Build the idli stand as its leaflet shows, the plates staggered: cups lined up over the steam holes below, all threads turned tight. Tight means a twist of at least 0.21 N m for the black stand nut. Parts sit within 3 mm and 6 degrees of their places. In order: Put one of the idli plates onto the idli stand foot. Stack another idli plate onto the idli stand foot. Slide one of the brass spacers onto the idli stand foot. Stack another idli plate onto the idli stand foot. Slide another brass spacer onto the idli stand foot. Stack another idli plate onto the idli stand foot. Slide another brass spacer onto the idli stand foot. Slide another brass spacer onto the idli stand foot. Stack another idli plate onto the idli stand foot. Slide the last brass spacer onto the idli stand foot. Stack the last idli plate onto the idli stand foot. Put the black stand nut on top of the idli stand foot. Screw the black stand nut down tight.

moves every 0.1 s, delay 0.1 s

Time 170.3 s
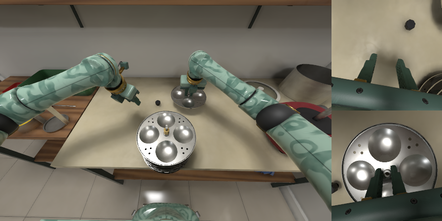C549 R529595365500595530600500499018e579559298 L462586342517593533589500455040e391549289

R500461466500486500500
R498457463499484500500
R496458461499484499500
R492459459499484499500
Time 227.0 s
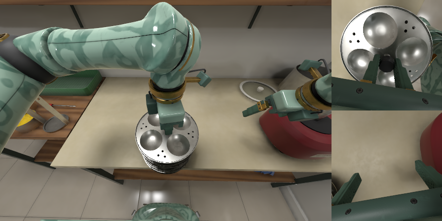C549 R580569311500593537600500500110e635535246 L499565295501600500516500401028e429521307

L500507499500505500500
L500507499500510501500
L499507499500513501500
L500506499500514500500
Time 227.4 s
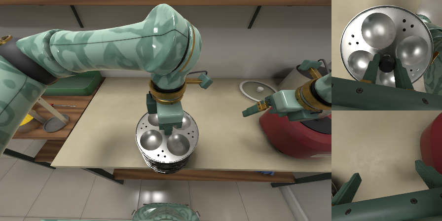C549 R580569311500593537600500500110e635535246 L499565295500600500508500400029e429521307

L500505499500510500500
hold
hold
L500502499
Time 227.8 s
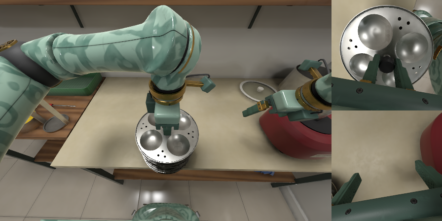C549 R580569311500593537600500500110e635535246 L499565295501600501498501400029e429523307

L500500499499501500511
hold
hold
L499499499
L499499499500501500500
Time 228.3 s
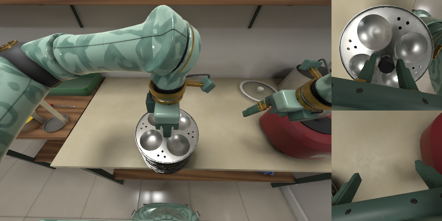C549 R580569311500593537600500500110e635535246 L499565295501600500497500400040e429523307

L500499500501508500500
L500498500501515500500
L500497500500518500500
L499497500500518500500
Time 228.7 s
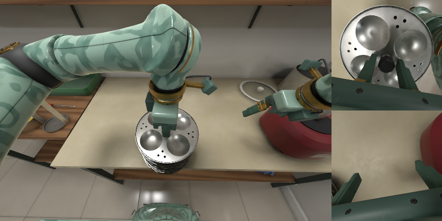C549 R580569311500593537600500500110e635535246 L499565295501600500486501401040e429524307

L499499500500516500500
L500500499500513500500
hold
L500500500500502501500
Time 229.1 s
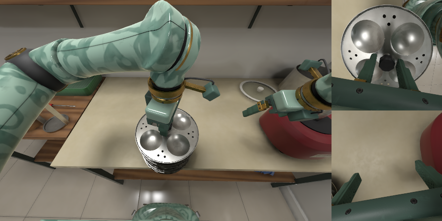C549 R580569311500593537600500500110e635535246 L499564295501600500463500407040e430527307

hold
L499499499500500500500
L500499499
hold
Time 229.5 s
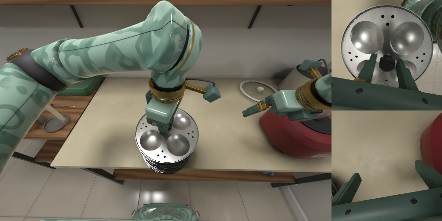C549 R580569311500593537600500500110e635535246 L499564295500600500461500408040e430527307

L500500499
L499500499500500500460
hold
hold
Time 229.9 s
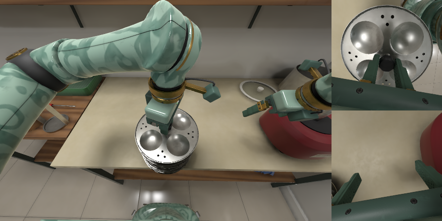C549 R580569311500593537600500500110e635535246 L499564295500600500461500408029e430527307

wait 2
L499502499
L499503499
L499504499500502500500
L499505499500505500500
L499505499500511500500
L499505499500515501500
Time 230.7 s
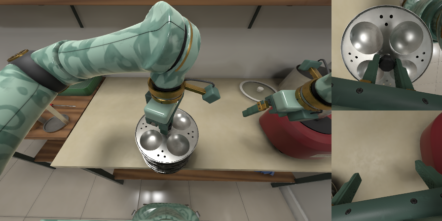C549 R580569311500593537600500500110e635535246 L499564295501600501459501409029e430527307

L499505499500515501500e503514501
L499504499499512500500
L500504499499507500500
hold
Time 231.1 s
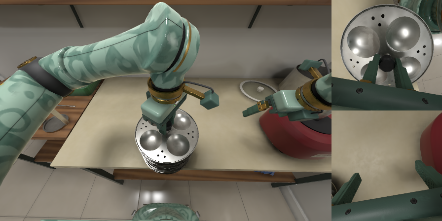C549 R580569311500593537600500500110e635535246 L499565295501600500442500419029e431531308

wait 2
L500501499
L500500499500501500511
hold
L500499499
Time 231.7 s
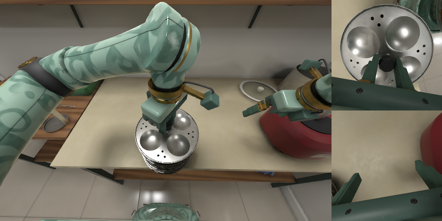C549 R580569310500593537600500500110e635535246 L499565295501600500441500419040e431531308

hold
L500499499500497500500
L500499500500477500500
L500499500500456500500
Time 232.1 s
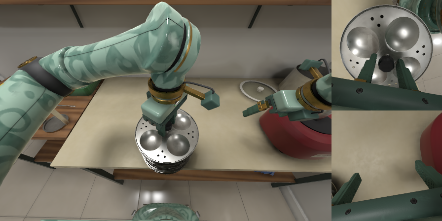C549 R580568311500593537600500500110e635535246 L499564294501600500445500417040e431531308

L500499500500446500500
L500498500500449500500
L500498500500468500500
L500499500
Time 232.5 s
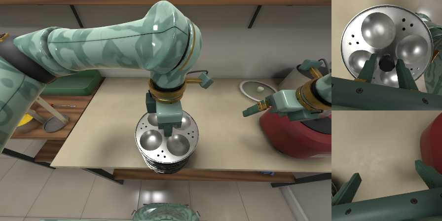C549 R580568311500593537600500500110e635535246 L499564295500600500514500401040e429520307

hold
L500500500500501500460
hold
L500500500500500500500
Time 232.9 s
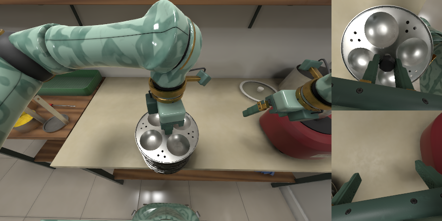C549 R580568311500593537600500500110e635535246 L499564295500600500518500402028e428519306

hold
L500500500
L500502500
L500503500
L500504500500503500500
L500505500500506500500
L499505500500511500500
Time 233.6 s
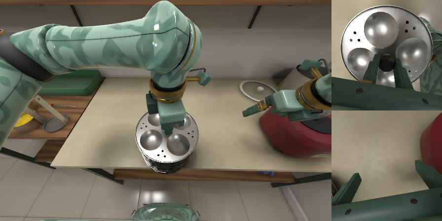C549 R580568311500593537600500500110e635535246 L499564295500600500518500402028e429519307

L499504500500514500500
L499504500500514500500
L499504500500512500500
hold
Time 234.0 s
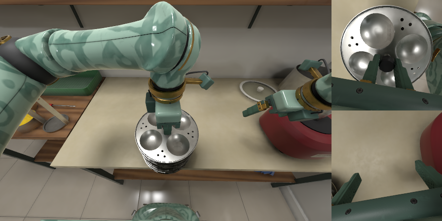C549 R580569311500593537600500500110e635535246 L499564295501600500502500400029e429522307

hold
L500501500500502501517
R498499500500500501460 L500500500
R490495498498498505460
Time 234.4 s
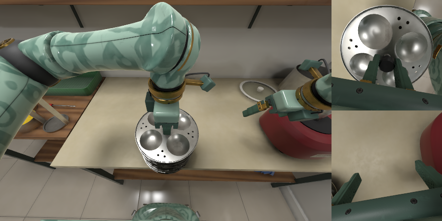C549 R580568311500593537600500500110e635535246 L499564295500600500497500400029e429522307

R480490495496496510460
R474487494494494513460
R471486493494493515460 L499499500500497500500
R470486493493493515460 L500499500500479500500e498494499
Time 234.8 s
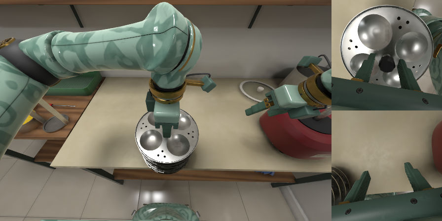C549 R573565309487594532599512504070e635535248 L499565295500600500496500400046e429522307

R470486493493494515500 L500499499500461500500
R469487493493494516500 L500499499500452499500
R470489493494493516460 L500499499500450499500
R469490494494493515466 L500499500500450500500
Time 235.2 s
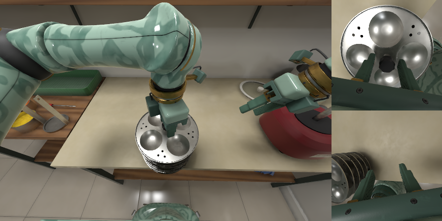C549 R562560307467592522594532510050e633536253 L499565295500600500534500406046e428517306

R468492494493493515500 L500499500500450500500
R468493494493494515500 L500499500500450500500
R469494494494494515500 L499499499499451500500
R468495495494493516500 L500499499499451499500
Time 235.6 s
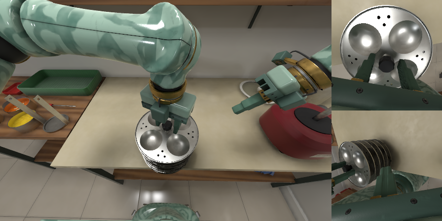C549 R547556304443582507582556515000e631539258 L499565295500600501593500463046e428506303

R468497495493493516500 L500499499500450499500
R468497495493494515500 L499499500500450500500
R468497495494494515500 L500499499500451500500
R468497496494494515500 L500499499500451500500
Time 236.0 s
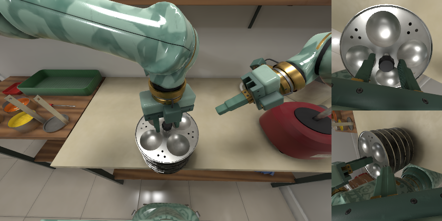C549 R533554302426567493565574516000e626546265 L499564295500600500593500535046e428496299

R468496495493494516500 L500499499500450500500
R469496495494493516500 L500499500499450500500
R471496496494494515500 L500499500499451500500e508476484
R476497496495495512500 L500499500500450499500
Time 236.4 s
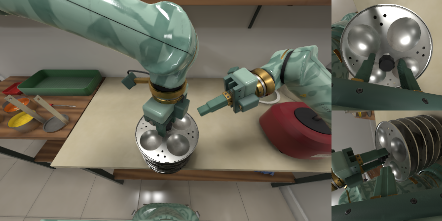C549 R520553300414547480545588513000e619556271 L499564295500600500545500589046e431486293

R484498497497497508500 L500499499500454500500e505486489
R491499498498499504500 L500499499500471500500
R497499500 L500500500
R500499500500500500500 L500500499500499500500
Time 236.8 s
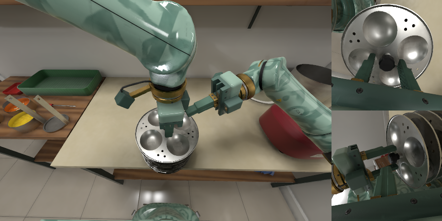C549 R512552299410534473533594510000e614563274 L499564295500600500485500599046e433479288

hold
R498500499
R489504496 L499499499500500500500
R479508493 L499499499500499500500
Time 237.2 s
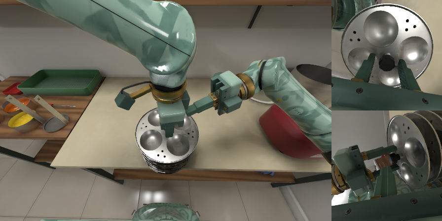C549 R511552299410534473533594510000e614563274 L499564295500600500483500599046e433479288

R477507492
R481505493
R486503495
R488503496
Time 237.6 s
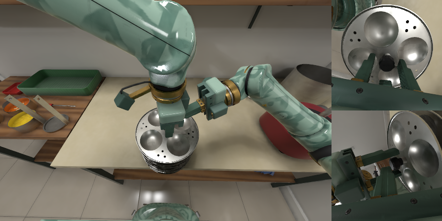C549 R503555296410534472533594510000e609566277 L499564295500600500483500598046e433479288

R493501497 L500500499
hold
hold
R500500500
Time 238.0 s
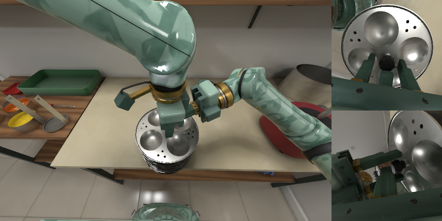C549 R500556295410534473533594510000e607567278 L499564295500600500483500598046e433479288

L500499500500500500460
R498501499 L500499500500499500460
R496501498 L500500499500500500460
R497501498
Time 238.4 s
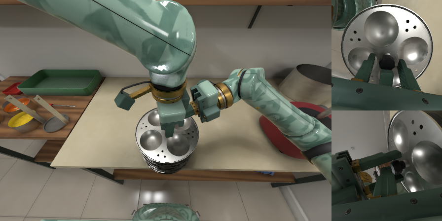C549 R499556295410534473533594510000e607568279 L499564295500600500482500598045e433479288

R499502499 L500500499500500500468
R500502500
R500503500
R500503499
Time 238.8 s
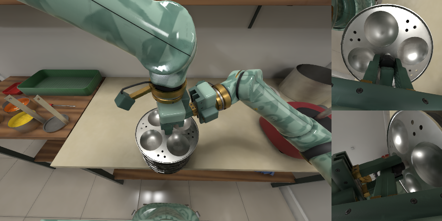C549 R499557295410534473533594510000e606568279 L499564295500600500482500598028e434479288

R500503499
R500504499
hold
hold
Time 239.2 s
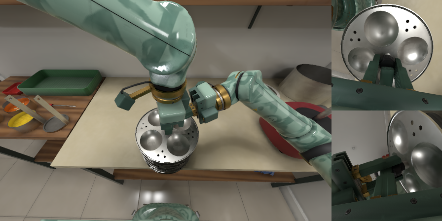C549 R499557295410533473532594509000e606569278 L499564295500600500482500598028e434479288

R500505499
R500507498
R500507498501504499500 L500500499500502500500
R500507498501508498500 L500500499500504500500
R499507498500511497500 L500500499500509500500
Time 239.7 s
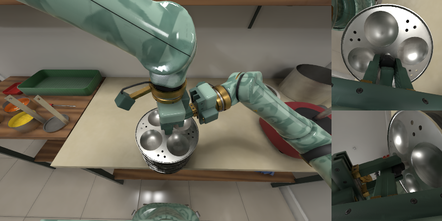C549 R499557295409532475531595509000e607569277 L499564295500600500483500599028e434479288

R499507499500513497500 L500500500500513500500
R499507499500514498500 L500500500500514499500
R499507499500513498500 L500500500500513500500
R499507499500510498500 L499500500500511500500
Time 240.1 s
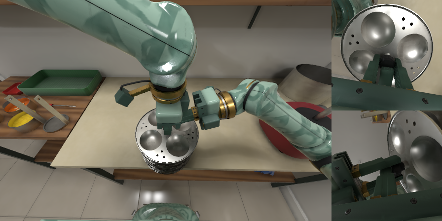C549 R499557295406532492532595503000e611569273 L499564295500600500498500600028e432481290

R499507499500508498500 L500500501500508500500
L500500501500505500500
hold
hold
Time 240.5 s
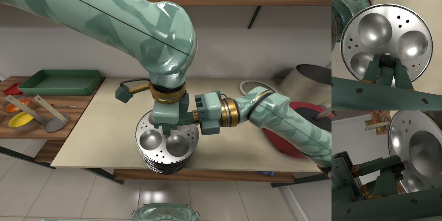C549 R499557295405532504532595499000e613569270 L499564295500600500508500600028e432483291

R498505499 L500500500
R498502499 L500499500500500500527
R498500499
R500498499
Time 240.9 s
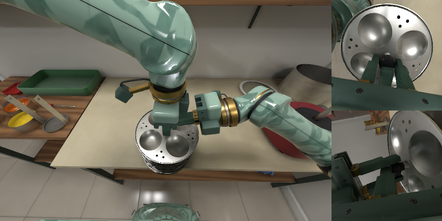C549 R499557295405532504532595499000e613569271 L499564294500600500508500600032e432483291

R508495499
R519493499500500499500 L499498499500500500540
R530489500500499498500 L500487499500500500540
R536483502500497496500 L498475499500500500526
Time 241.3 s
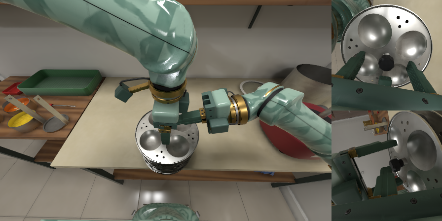C549 R504555295406534503534594499000e616566269 L499563294500600500509500600095e432483291

R537477504500495494500 L486469502
R536474506500494494540 L473471505
R533475506500494494540 L459479508
R530477506500494494540 L451489509
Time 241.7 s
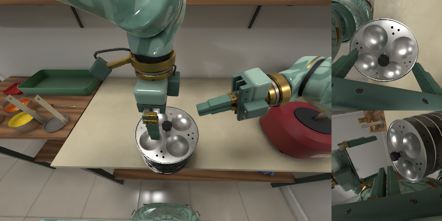C549 R520545297409541497541591501021e625555263 L491551296501600500509500600110e424479286

R522482504500495495540 L449494509
R514488502500497497540 L452495509e458507483
R506495501500499499536 L464496506
R502498500 L477498503
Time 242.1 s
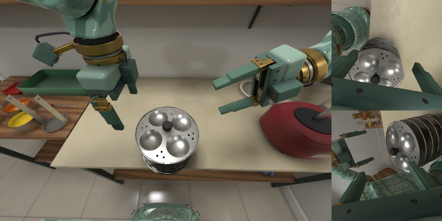C549 R529539298412547493546588504099e627548263 L471548300501600500509500600110e404482280

L489499502
hold
hold
hold
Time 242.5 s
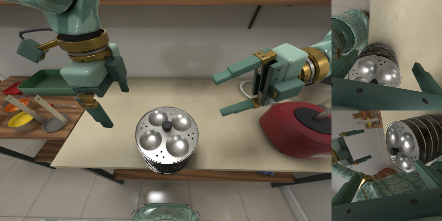C549 R529539299412547492546589504110e627548263 L467548300501600500509500600110e399483277

hold
hold
hold
hold
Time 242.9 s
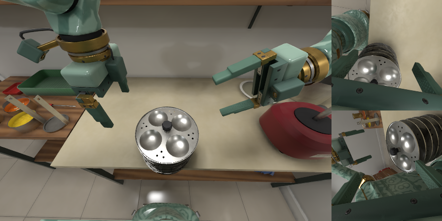C549 R529539299412547492546589504110e627548263 L467548300500600500509500600110e399483277

hold
hold
hold
